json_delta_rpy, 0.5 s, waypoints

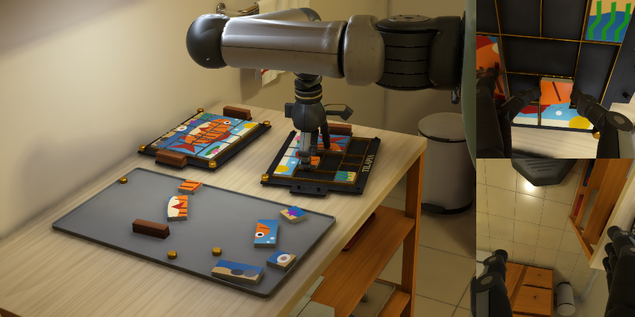R 405 72 1057, 0 0 -100, 0 100 0, 126, tips 0 -75 145, 23 74 147, 0 74 147, -23 74 147. L 399 453 886, 3 0 -100, -100 6 -3, 36, tips 0 28 144, 23 -79 145, 0 -26 146, -23 -79 144. Base. Camera -1057 202 1632, 86 25 -45, 25 -97 -6

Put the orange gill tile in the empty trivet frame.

{"right": {"position": {"x": -0.1, "y": -0.1, "z": 0.1}, "rotation": {"roll": 0.0, "pitch": -0.1, "yaw": 0.0}}, "left": {"position": {"x": 0.1, "y": 0.5, "z": -1.2}, "grip": 0.31, "thumb": {"thumb_x": 0.0, "thumb_y": 1.0, "thumb_z": 0.0}, "index": {"index_x": 0.0, "index_y": -0.7, "index_z": -0.4}, "middle": {"middle_x": 0.0, "middle_y": -1.3, "middle_z": 0.2}, "ring": {"ring_x": 0.0, "ring_y": 0.3, "ring_z": 0.2}}}
